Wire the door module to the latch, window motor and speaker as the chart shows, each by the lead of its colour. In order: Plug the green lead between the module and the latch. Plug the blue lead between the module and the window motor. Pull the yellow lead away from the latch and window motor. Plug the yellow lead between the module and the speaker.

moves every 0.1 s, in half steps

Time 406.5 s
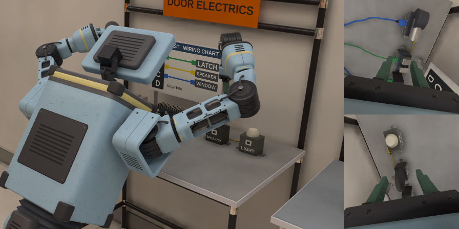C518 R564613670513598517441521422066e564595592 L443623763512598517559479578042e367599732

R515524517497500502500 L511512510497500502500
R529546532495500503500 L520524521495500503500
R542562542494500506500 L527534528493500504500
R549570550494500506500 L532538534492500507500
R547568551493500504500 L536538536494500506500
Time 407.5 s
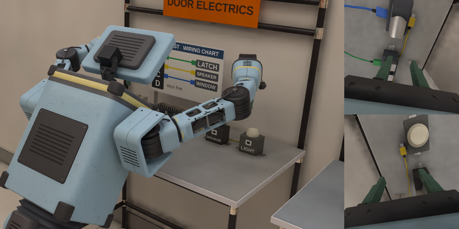C518 R583639693507599509440511421078e561606615 L457639779507599509560488579042e388604737

R518514522 L514512519
R508506509 L505504509
hold
L500500500
hold
R501502502 L501502502498500501500
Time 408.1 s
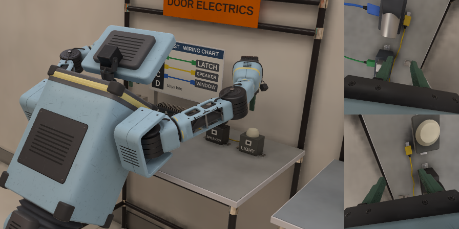C518 R586641696507599509440512421078e560607619 L459641782507599510560488579042e391604737

R500512504497500502500 L505514504495500503500
R501528509492500507500 L509530506491500508500
R501548513487500510500 L511550510487500510500
R501562513487500510500 L512564509487500510500
R498572508491500505500 L507576508491500505500
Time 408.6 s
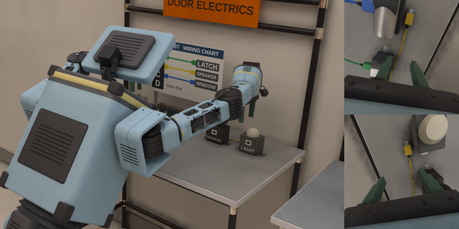C518 R586650698501600502440502420078e556611627 L462651784501600501560498580042e400609737

R499578503497500502500 L502582503e498528508
R500580500 L500582500500500500500e489530509
R500576500 L500576500
R500560500 L500564500
R500542500 L501546502
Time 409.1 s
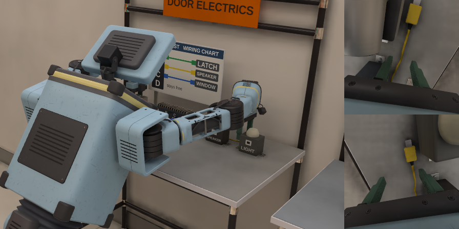C518 R586670698500600500440500420078e559621626 L462671784500600500560500580042e398617739

R500526500 L500530500
R501520497 L500520500
R500512500 L500514500
R500508500 L500508500
hold
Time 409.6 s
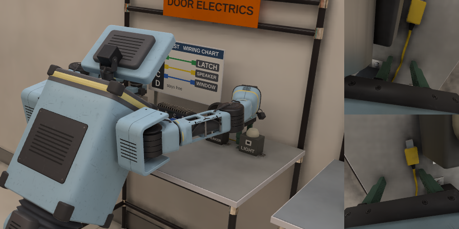C518 R586674698500600501440501420078e560623625 L462676784501600500560500580041e398620740

hold
R500506500 L500506500
R500502500498500501460 L500502500500500500460
R501502502500500500460 L500502500500500500460
R501502502500500500460 L500502500500500500462
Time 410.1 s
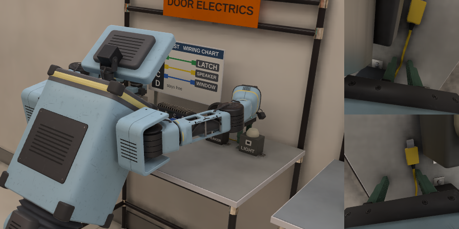C518 R586674698500600501440500420055e559623626 L462676784500600500560500580016e398619740

R499502498500500500460
R500502500500500500460 L501502502
R500502500500500500466
hold
hold
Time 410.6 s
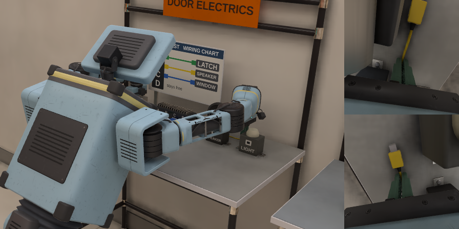C518 R586674698500600501439500420004e560623625 L462676784500600500560500580003e398620740

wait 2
R500492500 L501494502
R500480500 L501480502
R501458502 L500456500
R500438500 L499434498
R500418500 L499414498
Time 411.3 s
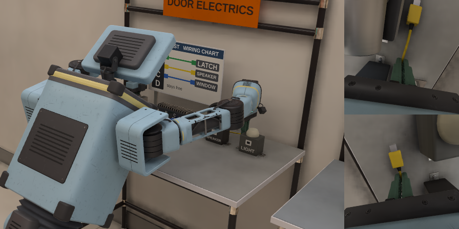C518 R586666698500600501440500420004e559619626 L462667784500600500560500580004e399616739

R499408498 L499404498
R494404494502500496500 L498398497503500498500
R489404486506500494500e501446474 L493398492507500496500
R484402477509500492500 L490400487512500493500e474448488
R480402470513500490500 L488400484513500490500
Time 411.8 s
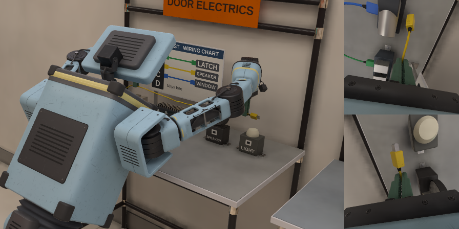C518 R584641696504600505440506420004e558606622 L461641783503600505560494579004e397604736

R477402470515500491500 L488400484514500489500
R476406468514500492500 L487406482514500489500
R470418462511500491500 L479420473513500490500
R461436451509500492500 L469438460509500492500
R450464437509500495500 L454464444509500495500
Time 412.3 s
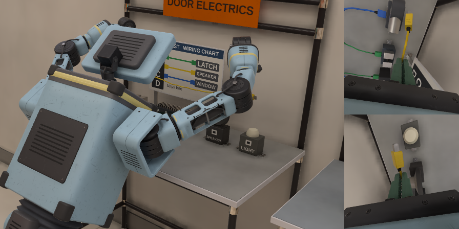C518 R576618685513598517441521422004e561596606 L456618776513598517559479578004e386595733

R440488429 L441488430505500497500
R430508428e516504427 L430508428e407512489
R421520436 L423520435497500502500e409518485
R414528443495500503500 L414530443495500503500
R408534448493500504500 L409536447493500504500e417550490
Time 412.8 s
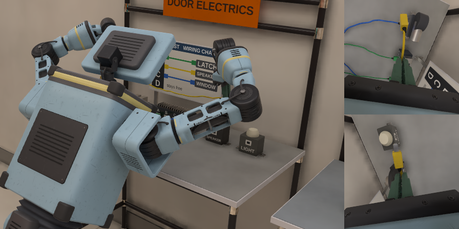C518 R557620667514597518441523423004e565598588 L437620758514597519559477577004e361599730

R405536452494500506500 L408540448493500504500
R405538452494500506500 L406540449491500505500
R406538449492500507500e499498487 L408538448491500505500e426556475
R406538449492500507500e497494490 L408538448493500504500e430558473
R407536451494500506500e496492498 L406540449494500506500e430558463
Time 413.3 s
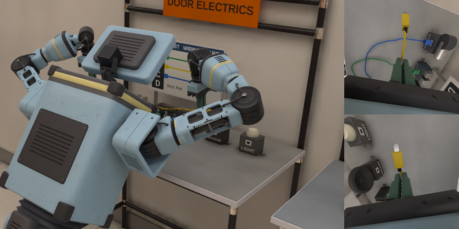C518 R532629654511599514440517422004e565598583 L412629745511598514559482578004e340614724

R408538453494500506500e500500512 L409538450492500507500
R417544457491500508500e505512523 L419544456489500509500
R433552463487500510500 L436552464487500510500
R457562479484500512500 L462564476484500512500
R479568492484500512500 L487568487484500512500
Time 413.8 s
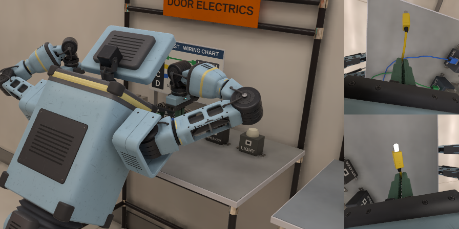C518 R513642643504600505439507421004e566600588 L393642734504600505560494580004e326625714

R495566499489500509500 L504568491
R500560500496500505500 L513562490495500503500
R499554498 L514556489
R499554498e505520501 L514556489
R500552500 L515556491
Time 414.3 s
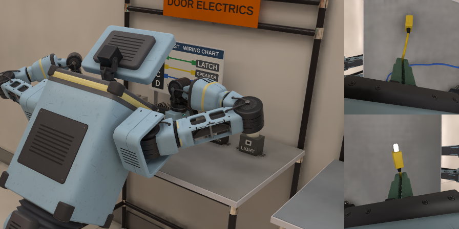C518 R512658643500600500439500421004e569608590 L396659731500600500560501580004e325628712

R500550500 L515556491
R500548500 L513550490
R500542500 L509544492
R500534500 L505536497
R500526500 L502528499
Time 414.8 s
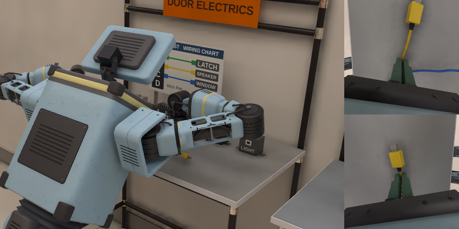C518 R512670643500600500439500421004e570614591 L399672729500600500560501580004e324630712

R500518500 L500518500
R500512500 L500510500
hold
hold
L500500500
R500500500
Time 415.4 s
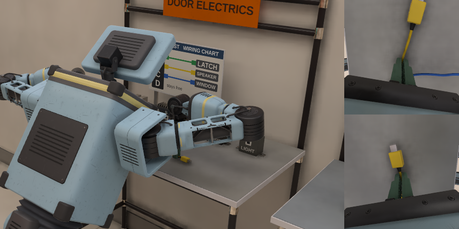C518 R512673643500600500439500421004e570616591 L399675729500600500560500580004e324630711

R500500500500500500538 L500500500500500500538
hold
hold
hold
hold
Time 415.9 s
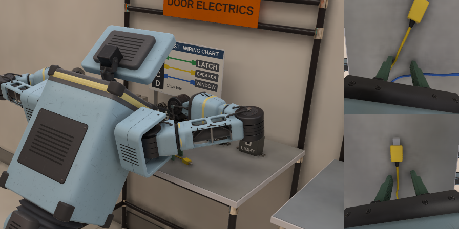C518 R512673643500600500439500421042e570616591 L399675729500600500560500580042e324630711

hold
hold
R500490500 L500490500
R500478500 L498478501
R503466498497500495500e496470500 L491466508505500504500
R509462492492500491500 L479462515508500509500
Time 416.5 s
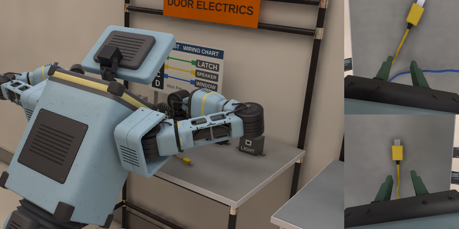C518 R513668643502600499439501421042e570613591 L397669730498600502560500580042e324630712

R518466487485500483500 L459466529512500516500
R525476480481500476500 L443476542517500525500
R529480478479498473500 L438482547519500528500
R527484479480498475500 L438484545519500528500
R521488485485500479500 L451488535517500520500
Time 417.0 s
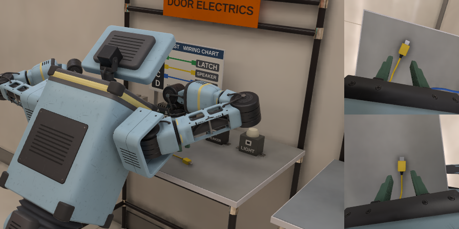C518 R519662638523596483440500420042e567606597 L383663741477596517561500580042e324629711

R514492489489500486500 L468490524511500514500
L486494511
L498498504502500503500
R502500499
L500502500
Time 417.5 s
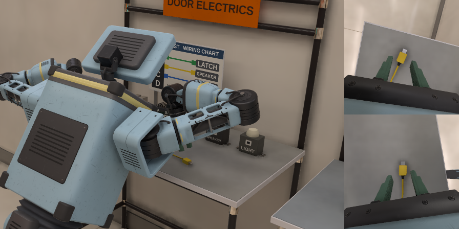C518 R521661637527594479440500420042e566604599 L380662743473594521561500580042e323630710

R500500500500502500500
R502506499500508500500 L498506501500506500500
R504512495500514500500 L498512504500512500500
R505516490500522500500 L496518505500520500500
R507520489499528498500 L494522506500524500500
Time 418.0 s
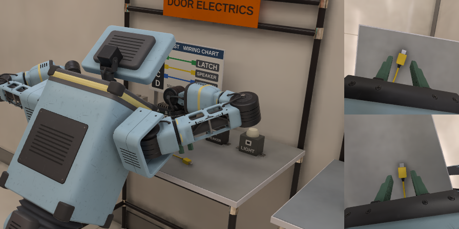C518 R522664635524594476430500429042e567606598 L379665744475594524569500572042e322630708

R506528491499524498500 L494528506500518500500
R504534495500516500500 L496532505500512500500
R501534497 L499532503
R499530498500502500500 L500530500
R500520500 L500520500
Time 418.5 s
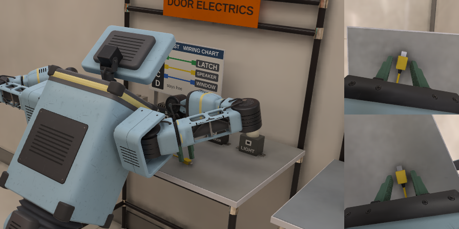C518 R522672634522594473423500436042e568611598 L379673745477594525574500567042e319631705

R500512500 L500510500
L500504500
hold
hold
R500500500500500500460 L500500500500500500460
R500500500500500500460 L500500500500500500460
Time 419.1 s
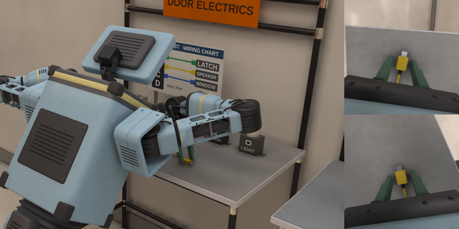C518 R522673634522594473423500436040e568612598 L379674745477594525574500567038e319631705

R500500500500500500460 L500500500500500500462
hold
hold
hold
R500490500e498488497 L500490500
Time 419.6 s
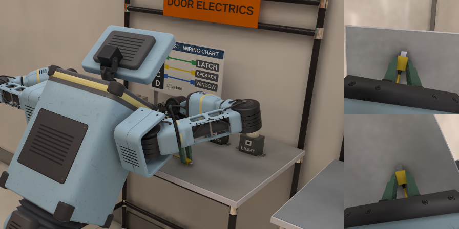C518 R522673634522594473423500436021e568612598 L379674745477594525574500567021e319631705

R501480502500498500500 L504480500500502500500
R506468506500492500500 L520468497500508500500
R514460512500484500500 L540460492500514500500
R522460517500476500500 L565456488500522500500
R526466524500468500500 L583460487500530500500
